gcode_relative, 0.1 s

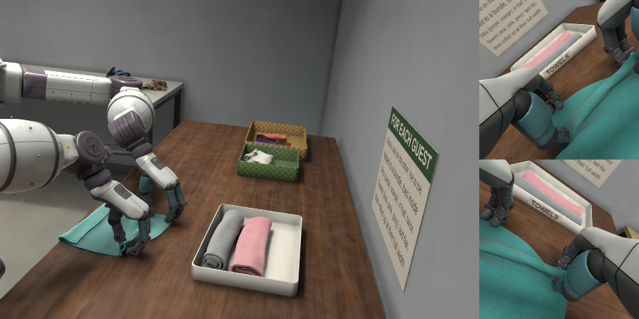R 744 -148 821, -3 0 -100, 100 -9 -3, 3, tips 23 47 151, 30 71 153, 6 71 153. L 767 32 822, 2 0 -100, -97 22 -2, 37, tips 21 -29 153, 30 -87 153, 6 -87 154. Base. Camera 1093 -1069 1402, -10 94 -33, 99 14 9

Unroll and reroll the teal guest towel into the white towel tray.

T1 G91 G1 X0.0 Y0.0 Z0.0 A0.0 B0.0 C0.0 S0.0
T2 G91 G1 X0.0 Y0.0 Z0.0 A0.0 B0.0 C0.0 S47.1
T2 M100 (thumb) 0.0 -2.8 0.1
T2 M100 (index) 0.3 -1.0 0.3
